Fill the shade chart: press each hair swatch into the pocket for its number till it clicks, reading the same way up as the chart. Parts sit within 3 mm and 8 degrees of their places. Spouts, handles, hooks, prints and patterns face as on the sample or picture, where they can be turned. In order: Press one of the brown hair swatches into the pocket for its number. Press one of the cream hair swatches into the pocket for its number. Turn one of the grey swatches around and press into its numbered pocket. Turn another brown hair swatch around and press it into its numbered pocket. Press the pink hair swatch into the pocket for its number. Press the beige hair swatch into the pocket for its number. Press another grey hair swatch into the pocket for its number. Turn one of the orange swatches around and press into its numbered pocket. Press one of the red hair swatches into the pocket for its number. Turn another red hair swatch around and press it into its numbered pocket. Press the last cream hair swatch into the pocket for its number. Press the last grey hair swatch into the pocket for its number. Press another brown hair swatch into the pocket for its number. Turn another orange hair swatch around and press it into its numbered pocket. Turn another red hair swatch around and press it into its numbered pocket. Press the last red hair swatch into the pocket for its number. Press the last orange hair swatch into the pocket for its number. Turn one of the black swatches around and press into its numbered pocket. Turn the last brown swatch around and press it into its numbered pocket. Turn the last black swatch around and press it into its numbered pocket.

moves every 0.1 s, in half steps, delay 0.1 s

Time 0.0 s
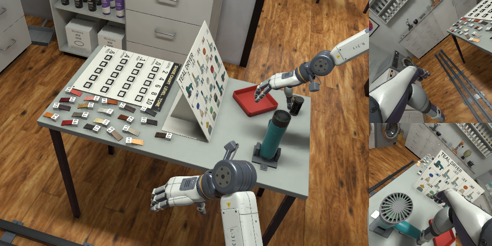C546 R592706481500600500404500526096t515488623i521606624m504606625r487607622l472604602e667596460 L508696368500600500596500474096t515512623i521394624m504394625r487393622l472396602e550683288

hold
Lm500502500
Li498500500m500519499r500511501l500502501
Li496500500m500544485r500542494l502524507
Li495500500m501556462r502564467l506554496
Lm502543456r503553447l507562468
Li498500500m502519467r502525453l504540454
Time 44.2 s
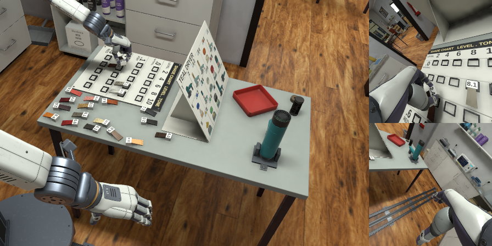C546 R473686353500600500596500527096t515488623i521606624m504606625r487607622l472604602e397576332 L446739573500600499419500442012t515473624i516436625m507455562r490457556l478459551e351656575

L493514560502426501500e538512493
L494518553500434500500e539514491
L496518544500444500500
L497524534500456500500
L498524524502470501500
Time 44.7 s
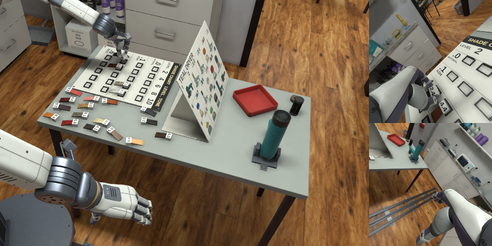C546 R473686353500600500596500527096t515488623i521606624m504606625r487607622l472604602e398576332 L444743587500600499464500407012t515473624i516436625m507455562r490457556l478459551e360660573

L500520513502484501500
L499512504
L500506500
hold
hold
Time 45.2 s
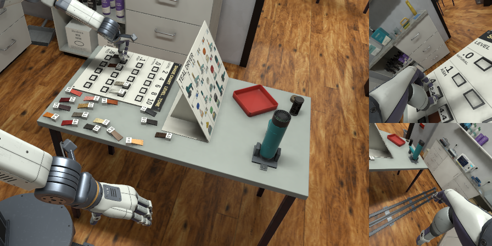C546 R473686353500600500596500527096t515488623i521606624m504606625r487607622l472604602e398576332 L444746589500600500474500404012t515473624i516436625m507455562r490457556l478459551e362662572

hold
L500508503500498500500t501485496i501513496
L499514504t502483495i502515495
L500516503
L504510501
L503506497
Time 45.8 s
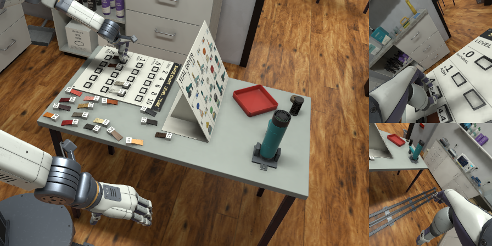C546 R473686353500600500596500527096t515488623i521606624m504606625r487607622l472604602e398576332 L444748590500600500474500403012t515472624i515436625m507455562r490457556l478459551e362663571

L501504496
L500504494
hold
L500506497
L500508500
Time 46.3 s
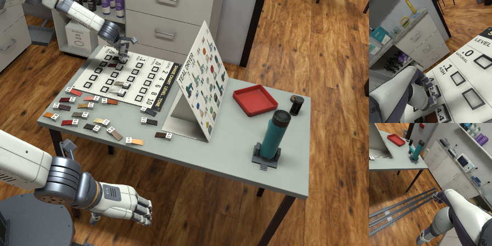C546 R473686353500600500596500527096t515488623i521606624m504606625r487607622l472604602e398576332 L444749589500600500474500403012t515472624i515436625m507455562r490457556l478459551e363664571

L500506503
hold
hold
hold
L500512500t502481494i503519493
L500522500t503476492i504524491
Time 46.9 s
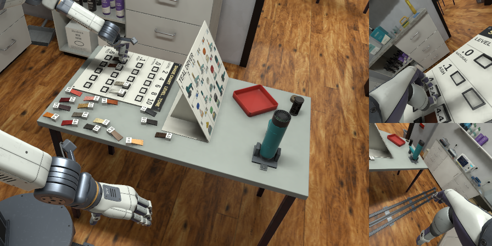C546 R473686353500600500596500527096t515488623i521606624m504606625r487607622l472604602e398576332 L444750589500600500474500403012t515472624i515436625m507455562r490457556l478459551e363664571

L498526499t503475491
L498526499
L500526500499500502500i504524491
L500526500
hold
hold
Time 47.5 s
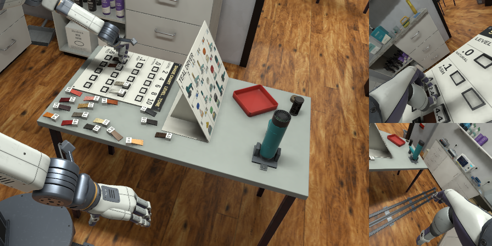C546 R472686352500600500596500527096t515488623i521606624m504606625r487607622l472604602e398576332 L444751589501600501475501403011t514472623i515436625m507455562r490457556l478459551e363665570

L500514500t501488497i502513496
L500502500t500501500i500501500
L502500501t500502500i500498500
L502498501t500504500i500496500
L500486500t500503500
L498472496
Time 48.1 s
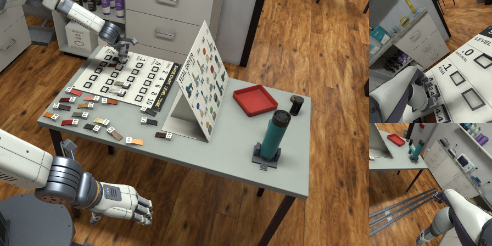C546 R473686353500600500596500527096t515488623i521606624m504606625r487607622l472604602e397576332 L444751590500600500475500403015t514475623i515434625m507455562r490457556l478459551e363665571

L493462478i500498500m500501503r500501502l500501502
L485460456500498500500i500498500m500501506r500501504l500501503e487478510
L477466428500496500500t501501501i500498500m499500507r500503505l501503504e488480508
L473472408500496500500m499500506r500501506l501501505
L469480400500496500500m499500506r500500504
